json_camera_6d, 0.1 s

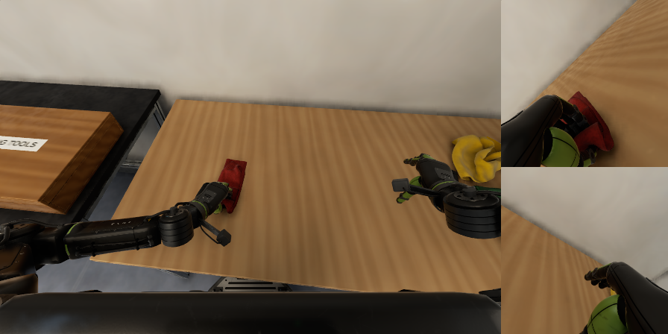R 435 37 532, 16 29 94, 40 -89 21, 96, tips 15 -12 123, 21 105 124, 4 106 125, -12 107 122, -28 105 102. L -84 114 619, 11 36 93, -39 87 -29, 21, tips 16 -31 123, 21 -66 125, 4 -68 124, -12 -67 122, -27 -69 109. Base. Head 0 54. Camera 1390, 0 -58 -81
{"right": {"position": [0.435, 0.037, 0.532], "rotation": [-0.905, -0.340, 0.254, 0.395, -0.894, 0.210], "gripper": 0.096, "thumb": [0.015, -0.012, 0.123], "index": [0.021, 0.105, 0.124], "middle": [0.004, 0.106, 0.125], "ring": [-0.012, 0.107, 0.122], "little": [-0.028, 0.105, 0.102]}, "left": {"position": [-0.084, 0.114, 0.619], "rotation": [0.914, 0.328, -0.237, -0.390, 0.873, -0.293], "gripper": 0.021, "thumb": [0.016, -0.031, 0.123], "index": [0.021, -0.066, 0.125], "middle": [0.004, -0.068, 0.124], "ring": [-0.012, -0.067, 0.122], "little": [-0.027, -0.069, 0.109]}, "base": [0.000, 0.000, 0.000], "head": [-0.001, 0.948]}

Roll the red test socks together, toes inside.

{"right": {"position": [0.435, 0.037, 0.533], "rotation": [-0.905, -0.340, 0.254, 0.395, -0.894, 0.211], "gripper": 0.096, "thumb": [0.015, -0.012, 0.123], "index": [0.021, 0.105, 0.124], "middle": [0.004, 0.106, 0.125], "ring": [-0.012, 0.107, 0.122], "little": [-0.028, 0.104, 0.102]}, "left": {"position": [-0.083, 0.113, 0.622], "rotation": [0.914, 0.328, -0.238, -0.390, 0.872, -0.295], "gripper": 0.000, "thumb": [0.018, -0.055, 0.114], "index": [0.021, -0.054, 0.121], "middle": [0.004, -0.063, 0.123], "ring": [-0.012, -0.064, 0.122], "little": [-0.027, -0.066, 0.109]}, "base": [0.000, 0.000, 0.000], "head": [-0.001, 0.948]}
